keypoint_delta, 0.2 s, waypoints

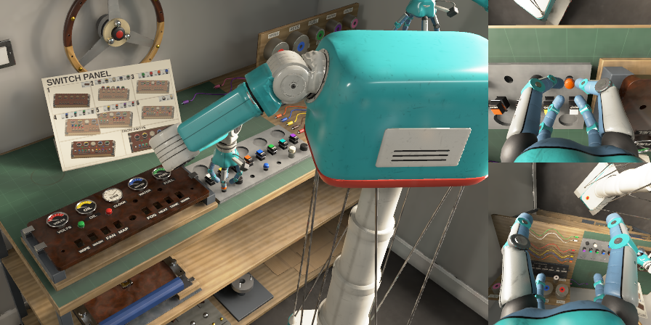R 536 637 1439, 0 100 0, -100 0 -9, 126, tips 0 -73 123, 72 0 123, 0 72 123, -72 0 123. L 1 1051 1245, 0 100 0, -8 0 -100, 27, tips 0 20 123, 21 0 123, 0 -21 123, -20 0 123. Base. Camera 1111, 4 62 79, 100 -6 0

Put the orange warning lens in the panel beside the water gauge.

R500500500 L499509501t500500500i500500500m500500500r500500500 B500500500
